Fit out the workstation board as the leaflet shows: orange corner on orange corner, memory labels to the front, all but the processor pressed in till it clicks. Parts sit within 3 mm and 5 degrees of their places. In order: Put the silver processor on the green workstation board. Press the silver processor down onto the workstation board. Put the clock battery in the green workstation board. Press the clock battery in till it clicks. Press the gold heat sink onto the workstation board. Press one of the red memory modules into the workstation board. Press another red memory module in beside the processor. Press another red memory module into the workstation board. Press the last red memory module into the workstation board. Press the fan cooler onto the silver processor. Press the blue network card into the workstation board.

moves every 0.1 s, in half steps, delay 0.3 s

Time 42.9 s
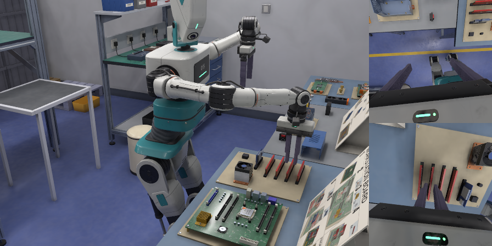C523 R598676559499600500411499545020e527600537 L567626661500600500464500407128e582580731

R499532499
R499536499
R500528500
R500516500
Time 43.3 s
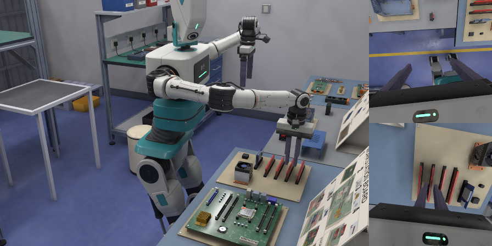C523 R597680559499600500411499545020e527602537 L567626661500600500464500407128e582580731

hold
R500502500
R501500501500498500480
hold
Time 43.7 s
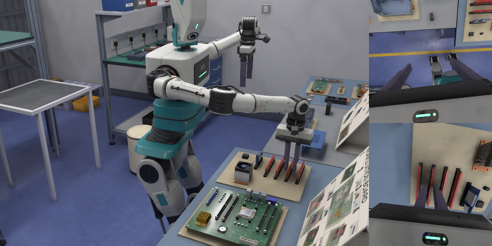C523 R597684558499600500411499545020e527604537 L567626661500600500464500407128e582580731

hold
hold
hold
R500500500
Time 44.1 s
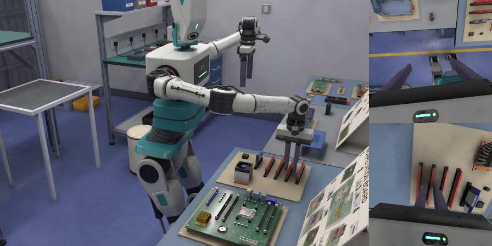C523 R598685559499600500410499544020e528604537 L567626661500600500464500407128e582580731

R500498500
R500488500
R499472499
R491454486e488472489
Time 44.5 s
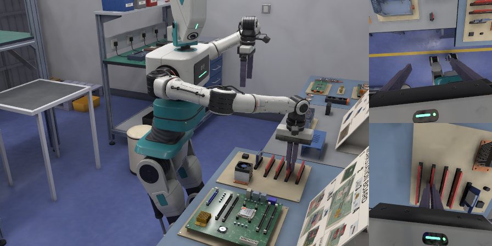C523 R597684559499600500410499545005e527604537 L567626661500600500464500407128e582580731

R482444469e474466478
R470446444e458470466
R458456425
R454466412
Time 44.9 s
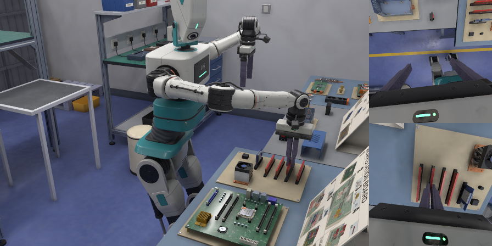C523 R596676555500600500410500544005e525599534 L567626661500600500464500407128e582580731

R449474408
R449480408
R449484408
R451488407
